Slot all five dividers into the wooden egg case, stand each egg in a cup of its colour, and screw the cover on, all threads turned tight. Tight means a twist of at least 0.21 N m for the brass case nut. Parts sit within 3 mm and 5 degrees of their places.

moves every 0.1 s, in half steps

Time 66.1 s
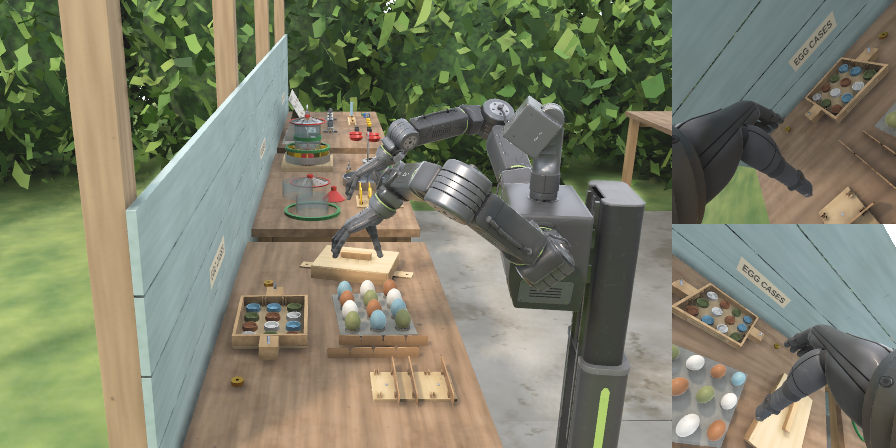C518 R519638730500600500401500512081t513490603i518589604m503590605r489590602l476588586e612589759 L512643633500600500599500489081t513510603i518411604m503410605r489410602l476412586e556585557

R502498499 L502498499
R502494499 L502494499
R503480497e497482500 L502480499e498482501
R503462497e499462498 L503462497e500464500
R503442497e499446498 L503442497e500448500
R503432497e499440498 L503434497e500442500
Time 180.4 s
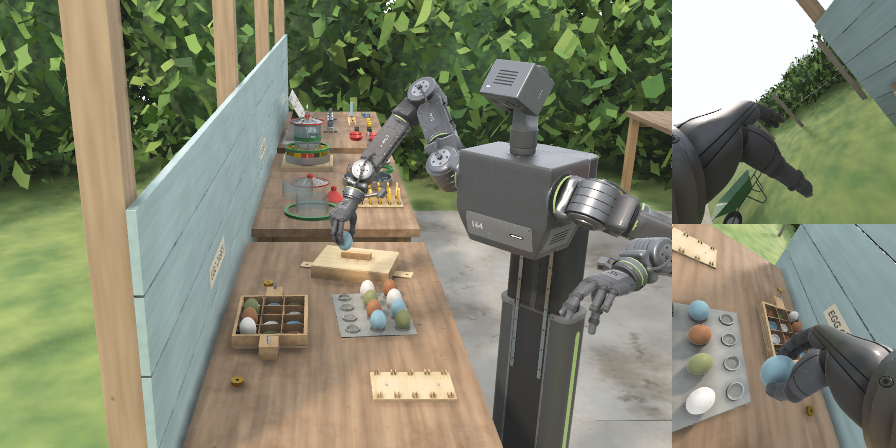C518 R505671733500600500438500422035t513515604i520562605m505562605r492536547l482535543e564576777 L609639538454582466566557549081t513511603i520411604m505410605r492466556l482468550e709635598

R498500501500500500500e546568537
Re548576536
hold
hold
hold
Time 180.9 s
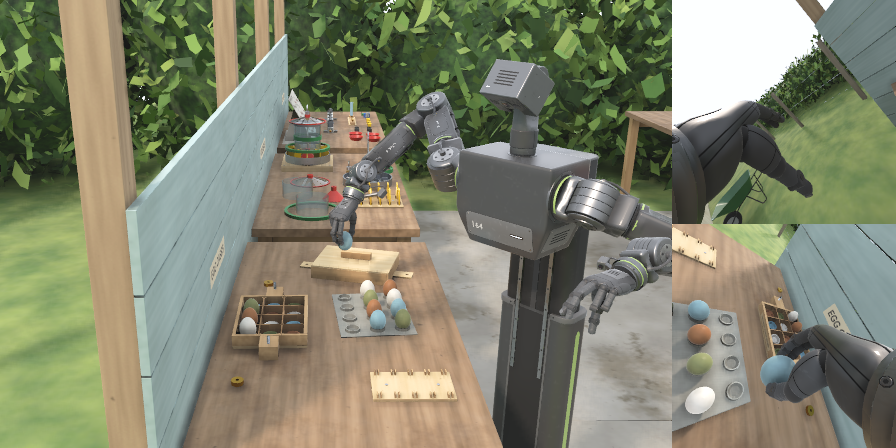C518 R505671734500600500438500422035t513515604i520562605m505562605r492536547l482535543e571587783 L609639539454582466566557549081t513511603i520411604m505410605r492466556l482468550e708635598

hold
hold
hold
R477504501e480510504
R450508499500502500500e454518504
R415514497e420530501
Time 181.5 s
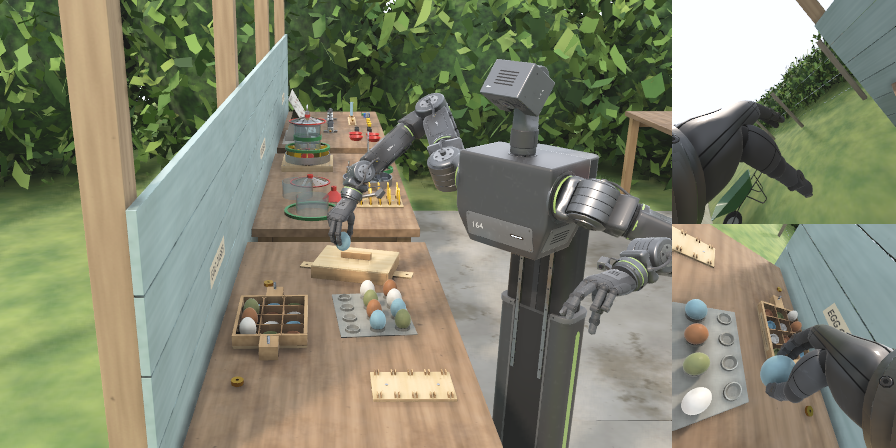C518 R502671733500600500437500422035t513515604i520562605m505562605r492536547l482535543e569589783 L610639538454582466566557549081t513511603i520411604m505410605r492466556l482468550e708635598

R388520494e402534498
R372524486500504500500e389542491
R368526479
R368524469501504502500
R370524462501504502500
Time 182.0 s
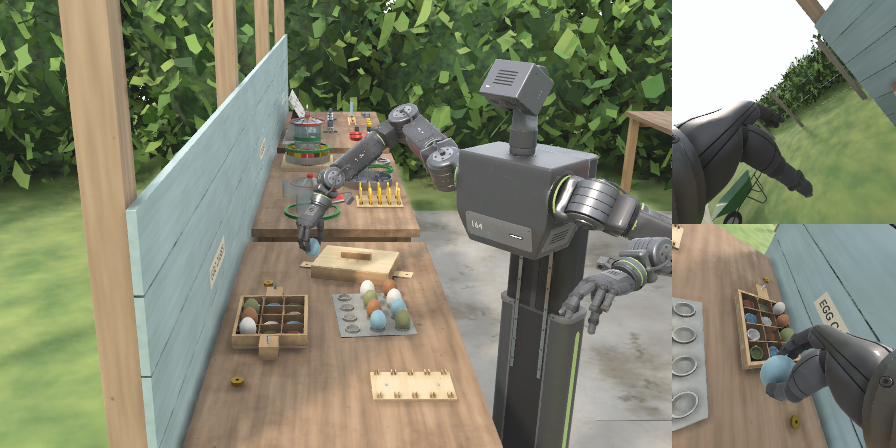C518 R479676731501600500436500423035t513515604i520562605m505562605r492536547l482535543e548597781 L609639538454582466566557549081t513511603i520411604m505410605r492466556l482468550e708635598

R372524452
R375526442500504503500
R378526434500504503500
R383526428500506503500
R394532424
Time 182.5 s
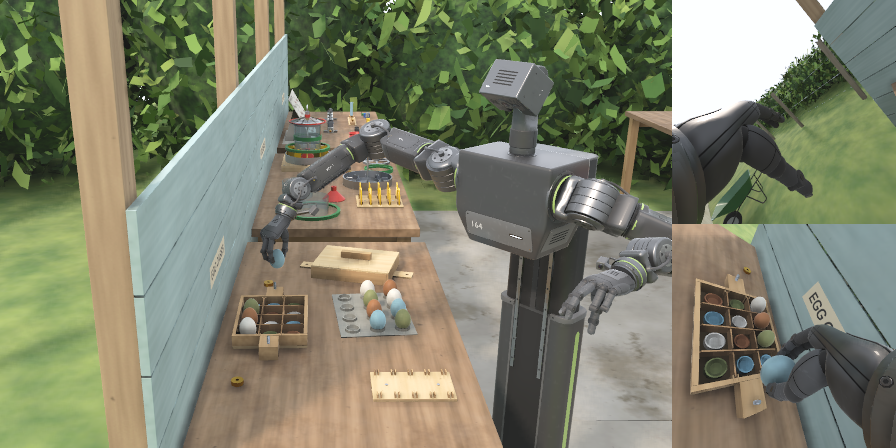C518 R454681720501600500434500425035t513515604i520562605m505562605r492536547l482535543e527607772 L609639538454582466566557549081t513511603i520411604m505410605r492466556l482468550e709635598

R406542427
R432562442
R454576460501502502500
R478578479
R491568492
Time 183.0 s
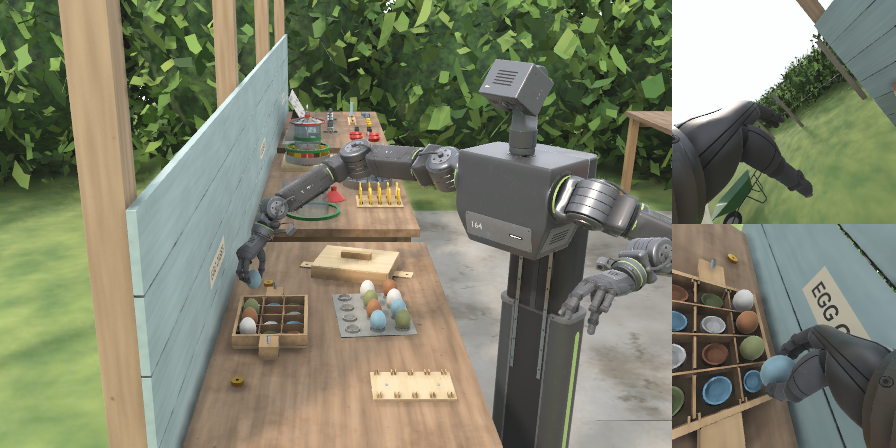C518 R440693710501600500433501426035t513515604i520562605m505562605r492536547l482535543e514619760 L609639538454582466566557549081t513511603i520411604m505410605r492466556l482468550e709635598

R499546498
hold
hold
hold
hold
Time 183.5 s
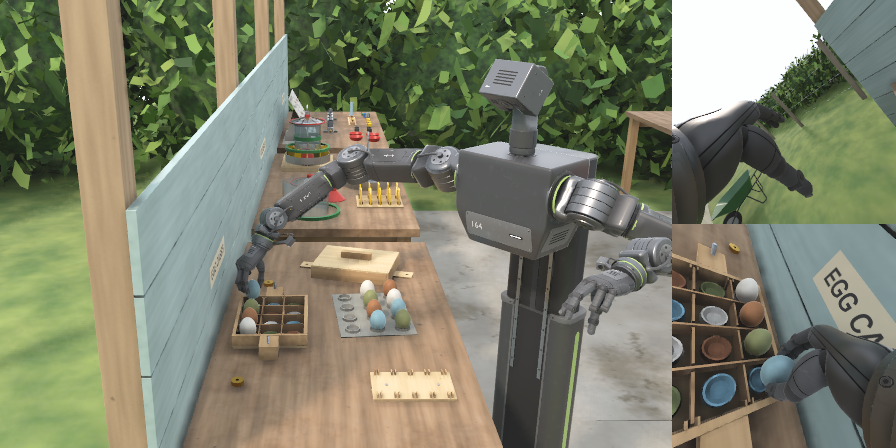C518 R440699709500600500433500426035t513515604i520562605m505562605r492536547l482535543e513622758 L609639538454582466566557549081t513511603i520411604m505410605r492466556l482468550e709635598

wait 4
R504496502
hold
hold
hold
R503510500498500501500
R503522500
R502530499
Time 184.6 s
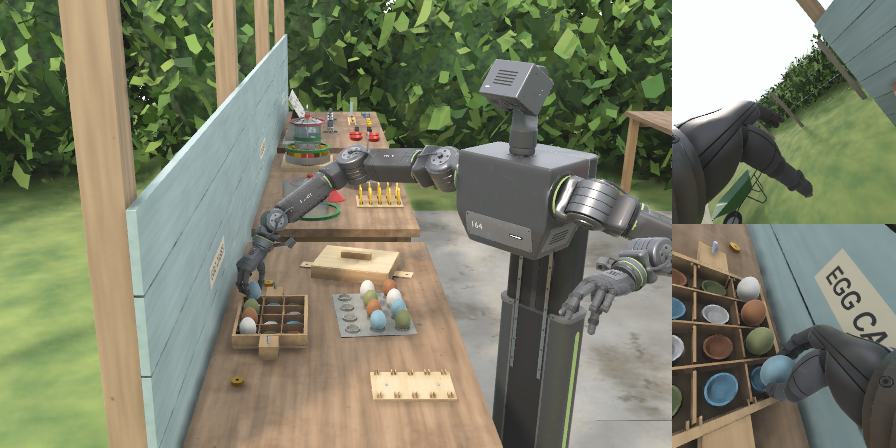C518 R440701709500600500433500426035t513515604i520562605m505562605r492536547l482535543e513622758 L609639538454582466566557549081t513511603i520411604m505410605r492466556l482468550e709635598

R503532500
R502530499
R503526500
R503518500
hold
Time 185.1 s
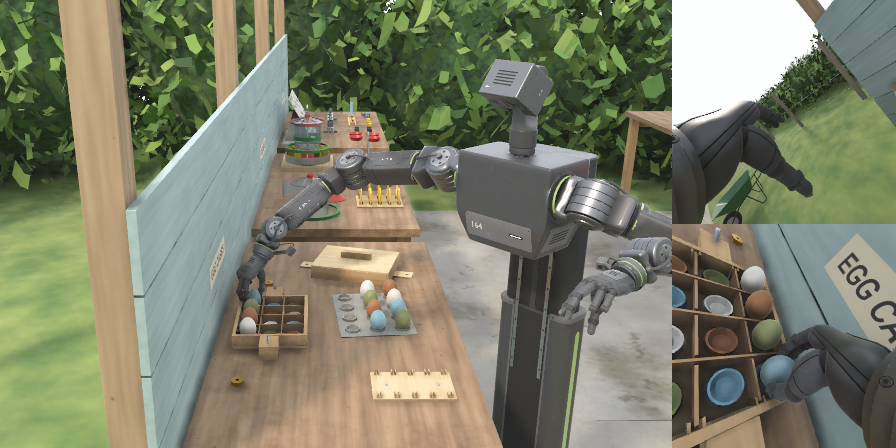C518 R440706709500600500433500426035t513515604i520562605m505562605r492536547l482535543e512625756 L609639538454582466566557549081t513511603i520411604m505410605r492466556l482468550e709635598

R503502500
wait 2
Rt500512498i499494499m500494499
R501496502t500504500i500498500m500498500
R501494502t500499500i500501500m500501500
R501490502t500499500i500501500
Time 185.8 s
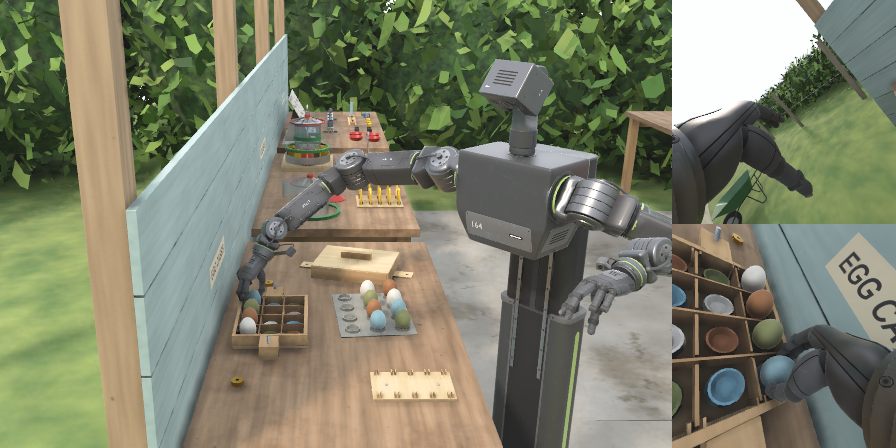C518 R440706709500600500433500426037t513513605i520563605m505563606r492536547l482535543e512625756 L609639538454582466566557549081t513511603i520411604m505410605r492466556l482468550e709635598

R503468500t500499500i500502500m500502500
R505444496t500498500i500502500m500502500
R517420486500492500500t500495500i500506500m500506500r500500501l500500501
R530412470500482500500t500494500i500507500m500507500r500499504l500499503
R549428449500470500500t500496500r500499503
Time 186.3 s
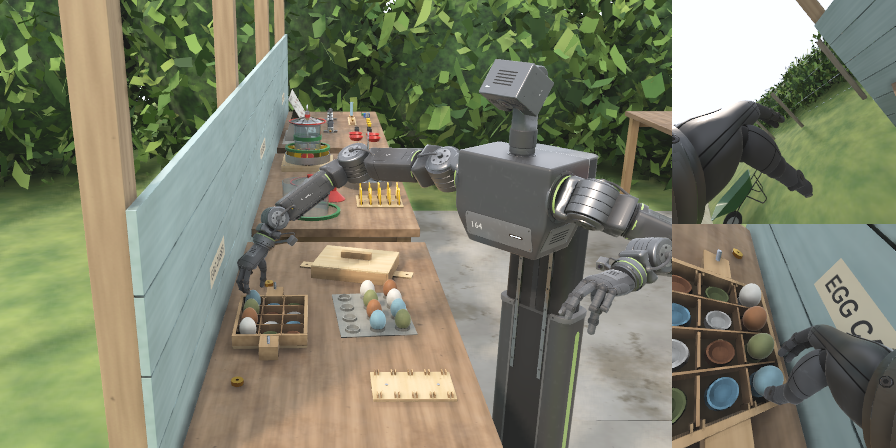C518 R442696707500600500435500424047t512509605i520569605m505569605r492535549l482535544e514620759 L609639538454582466566557549081t513511603i520411604m505410605r492466556l482468550e709635598

R566450430500460500500t500499500i500502500m500501500r500499505l501498503
R579474419500452500500t500499500i500501500m500501500r500499504l501499503
R585486414499448498500r500499504
R588494415499446498500
R589498416499446498500i500501500l500500502
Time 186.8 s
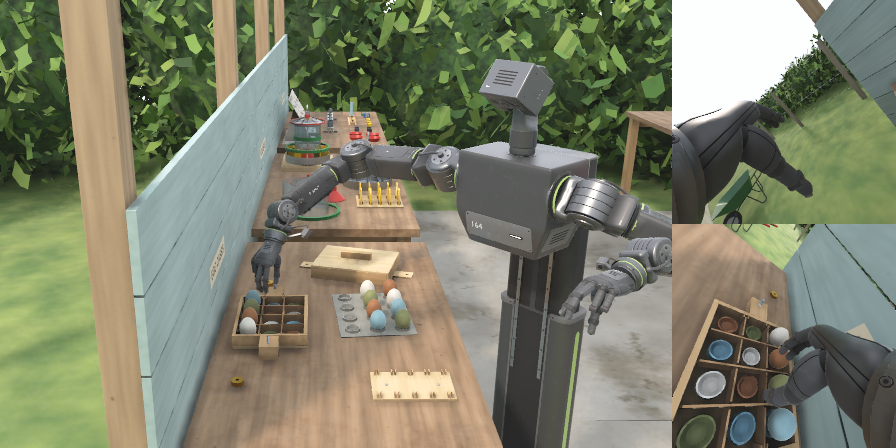C518 R456690692500600500461500408052t512507605i520571605m505572605r492534555l482533548e514618760 L609639538454582466566557549081t513511603i520411604m505410605r492466556l482468550e709635598

R592498419499446498500
R594498422500448500500
R595498427500448500500e486506483
R596500431499448498500m500501500
R597498435499446498500
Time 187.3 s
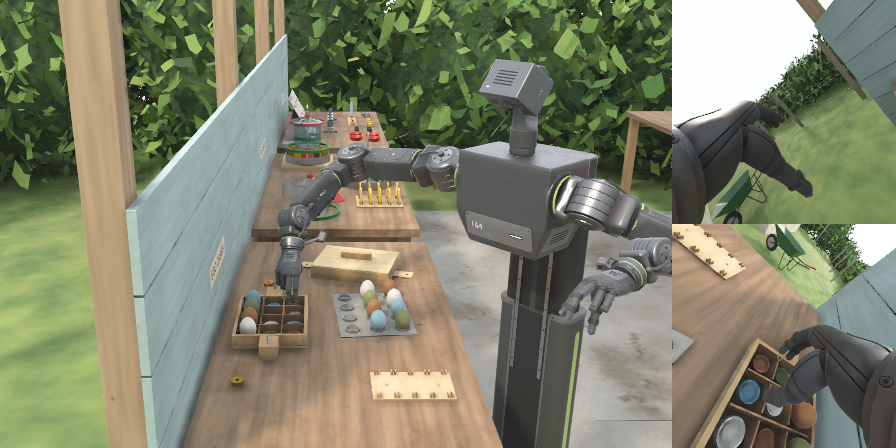C518 R474690677500600500496500400052t512507605i520572605m505572605r492534555l482533550e512620757 L609639538454582466566557549081t513511603i520411604m505410605r492466556l482468550e708635598

R601498440499446498500
R604498443499446498500
R603498446500448500500
R604498450500448500500
R607498453500448500500t500499500
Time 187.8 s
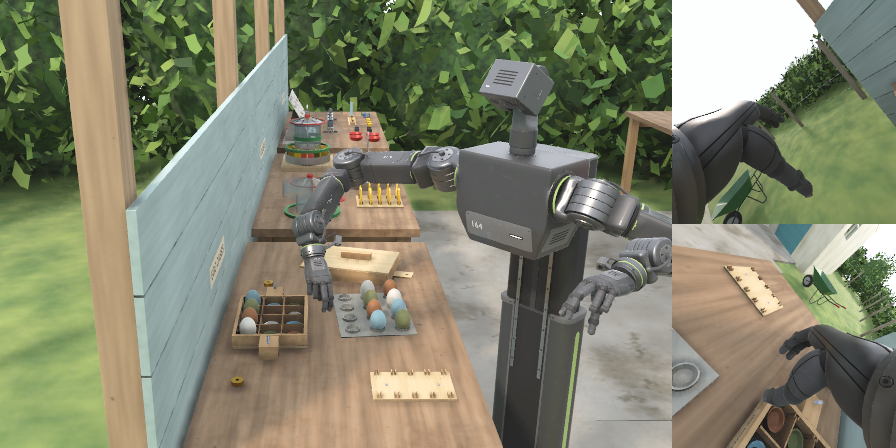C518 R493690665500600500531500405053t512507605i520572605m505572605r492534555l482533550e509623752 L609639538454582466566557549081t513511603i520411604m505410605r492466556l482468550e709635598

R608498458499446498500
R610498461499446498500
R611498465499448498500
R614498468500448500500i500501500
R616498471500448500500e479518450
